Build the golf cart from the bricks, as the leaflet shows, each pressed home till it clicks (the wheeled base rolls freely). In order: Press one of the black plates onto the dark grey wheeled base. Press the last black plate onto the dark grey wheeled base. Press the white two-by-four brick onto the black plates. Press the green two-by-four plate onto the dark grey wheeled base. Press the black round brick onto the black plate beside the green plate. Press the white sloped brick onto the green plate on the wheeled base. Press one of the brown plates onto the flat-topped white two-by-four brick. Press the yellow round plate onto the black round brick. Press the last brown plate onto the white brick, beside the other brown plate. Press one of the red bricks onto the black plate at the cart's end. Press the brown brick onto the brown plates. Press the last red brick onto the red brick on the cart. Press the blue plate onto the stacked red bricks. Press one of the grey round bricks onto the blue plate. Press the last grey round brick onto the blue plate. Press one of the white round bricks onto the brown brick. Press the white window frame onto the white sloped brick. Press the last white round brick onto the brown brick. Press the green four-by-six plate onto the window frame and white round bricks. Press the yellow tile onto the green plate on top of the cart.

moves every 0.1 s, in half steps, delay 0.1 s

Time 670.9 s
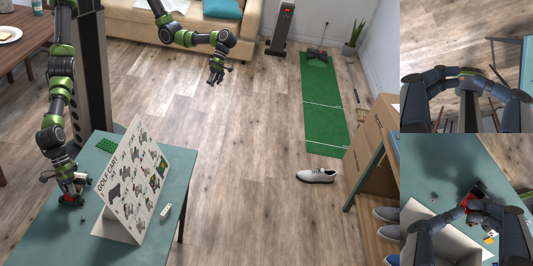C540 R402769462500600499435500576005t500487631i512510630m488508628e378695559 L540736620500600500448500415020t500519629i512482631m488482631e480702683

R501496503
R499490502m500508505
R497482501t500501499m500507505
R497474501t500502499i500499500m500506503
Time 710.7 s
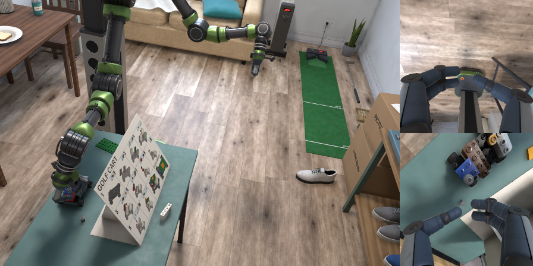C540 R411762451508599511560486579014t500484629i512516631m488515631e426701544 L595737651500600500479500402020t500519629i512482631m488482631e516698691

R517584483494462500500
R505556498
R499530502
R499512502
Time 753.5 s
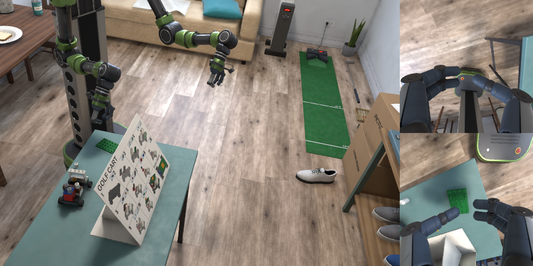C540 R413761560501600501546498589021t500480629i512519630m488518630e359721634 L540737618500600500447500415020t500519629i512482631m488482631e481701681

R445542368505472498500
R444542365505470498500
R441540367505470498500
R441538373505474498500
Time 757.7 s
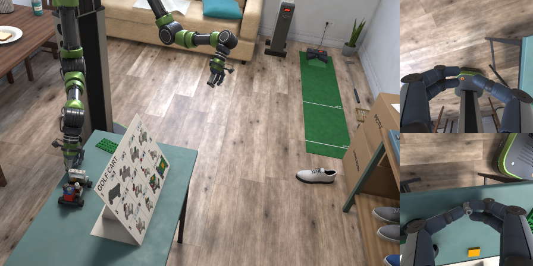C540 R393786513502599510516489598007t500488629i512513630m488512630e373721608 L540737618500600500447500415020t500519629i512482631m488482631e481701681

R499472502
R497442501500502500500
R496402494500508500500
R496376481500514500500
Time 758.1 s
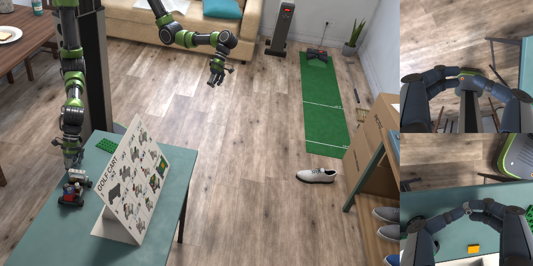C540 R393782513502599510517490598006t500488629i512512630m488511630e373721609 L540737618500600500447500415020t500519629i512482631m488482631e481701681

R499374446498520499500
R502394409499524502500
R508432372499526502500
R511464352499526502500
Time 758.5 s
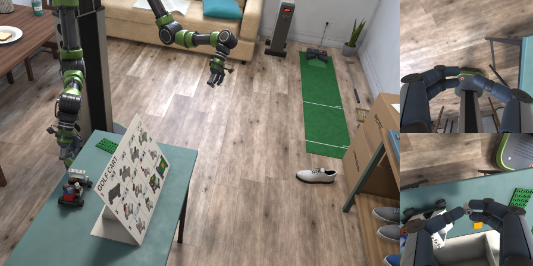C540 R392762506503600509527491596006t500488629i512512630m488511630e375719600 L540737618500600500447500415020t500519629i512482631m488482631e481701681

R514488349499524502500
R513500359497520501500
R511516393497514501500
R507526430
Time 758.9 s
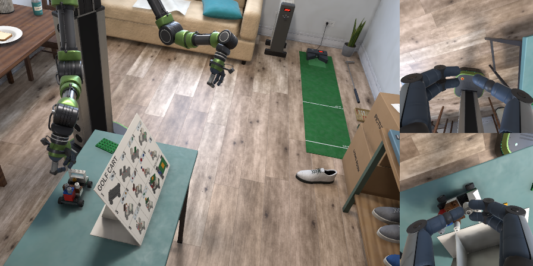C540 R395759480503600509540490591006t500488629i512512630m488511630e380707575 L540737618500600500447500415020t500519629i512482631m488482631e481701681

R505528465
R502520488
R501510498
R499504502
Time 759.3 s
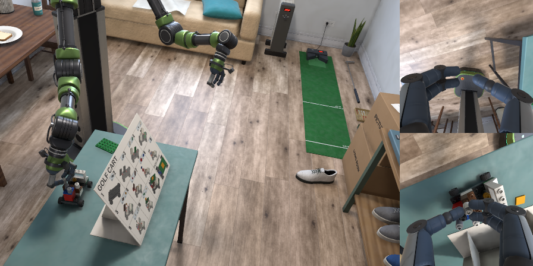C540 R396763470503600509543491590006t500488629i512512630m488511630e382700566 L540737618500600500447500415020t500519629i512482631m488482631e480701682

R499502504
hold
hold
hold
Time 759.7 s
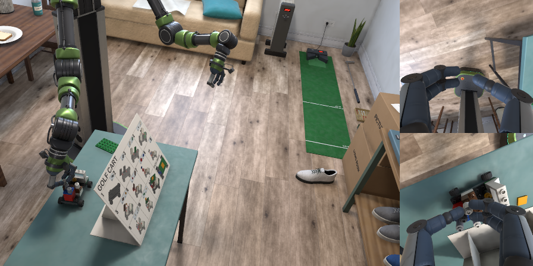C540 R396764470503600508543491590006t500488629i512512630m488511630e382701566 L540737618500600500447500415020t500519629i512482631m488482631e480701682

hold
R499498502503500499500
R499498504505500498500
R499502502
R499504504
R499504502
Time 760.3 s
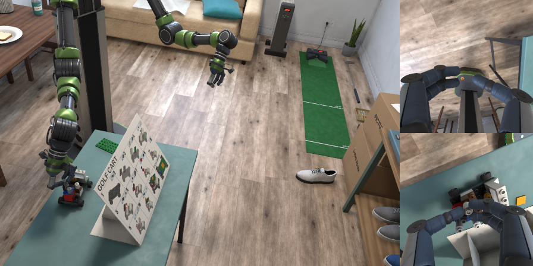C540 R396764470504599510543489590006t500488629i512512630m488511630e382700565 L540737618500600500447500415020t500519629i512482631m488482631e480701682

R499502504
R499502502
R499502502
R499502502
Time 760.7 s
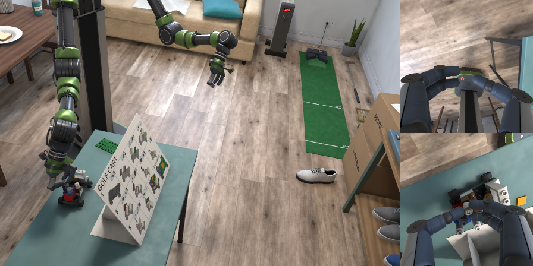C540 R396766470504599511543489589006t500488629i512512630m488511630e382700565 L540737618500600500447500415020t500519629i512482631m488482631e481701682

R499500504500500500500
hold
R500500504
hold
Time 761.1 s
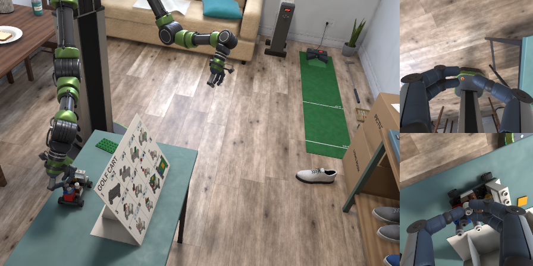C540 R395766470504599511543489589006t500488629i512512630m488511630e382699565 L540737618500600500447500415020t500519629i512482631m488482631e480701682

hold
hold
R499504502t500504498i500496498m500497499
R499508504t500505497m500496498
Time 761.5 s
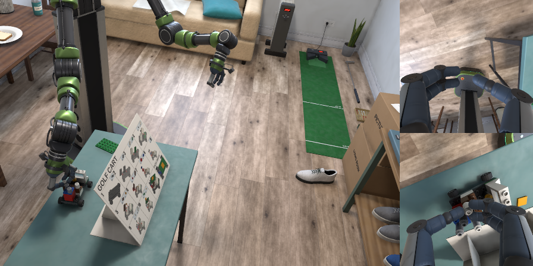C540 R396766471504599511543489589006t500488629i512512630m488511630e382699565 L540737618500600500447500415020t500519629i512482631m488482631e481701682

R499510504503500499500i500495498
R498510506505500498500
R499508504507500498500t500504499
R498508506507500498500
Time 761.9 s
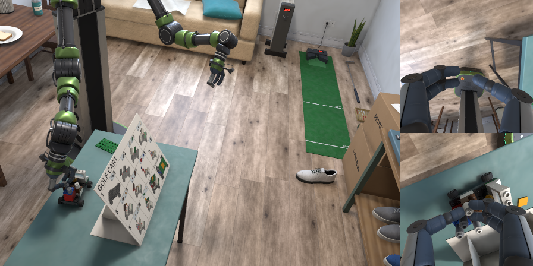C540 R396767471504599512543488589005t500489628i512512630m488511630e382699564 L540737618500600500447500415020t500519629i512482631m488482631e481701681

hold
hold
R499506504
hold
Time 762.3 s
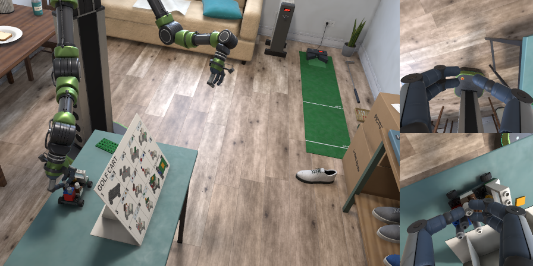C540 R395767471505599514543485589005t500489628i512512630m488511630e382697562 L540737618500600500447500415020t500519629i512482631m488482631e481701682

hold
hold
hold
hold
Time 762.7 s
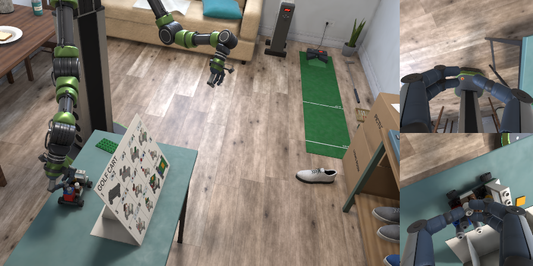C540 R395767470505599515543485589005t500489628i512512630m488511630e382697562 L540737618500600500447500415020t500519629i512482631m488482631e481701681

R500502504t500502500i500497499m500498500
R499498504t500500499i500499500m500499500
R499496502t500498500i500501500m500501500
R499494502t500497500i500503500m500503500
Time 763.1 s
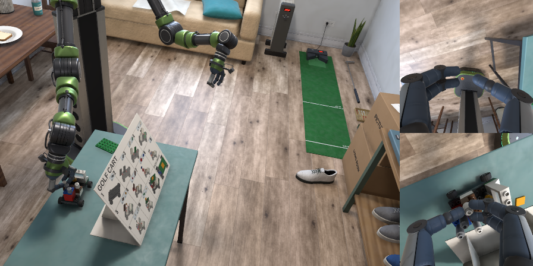C540 R395767470505599515543485589006t500488628i512512631m488511630e382697562 L540737618500600500447500415020t500519629i512482631m488482631e481701681

Rt500497500i500504500m500504500
R500488504
R501470509i500501500
R503450520498498499500t500499501
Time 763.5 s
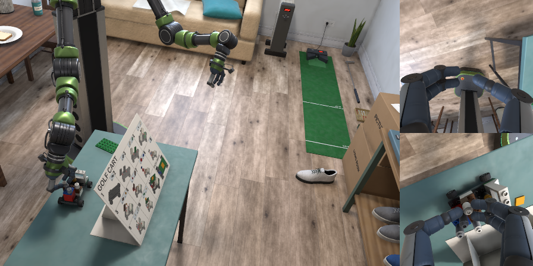C540 R395766470505599515543484589013t500485628i512516631m488515630e382697562 L540737618500600500447500415020t500519629i512482631m488482631e481701682

R512442558498490499500t500498501
R521450602496480500500
R529466637496470500500
R534480654495464502500
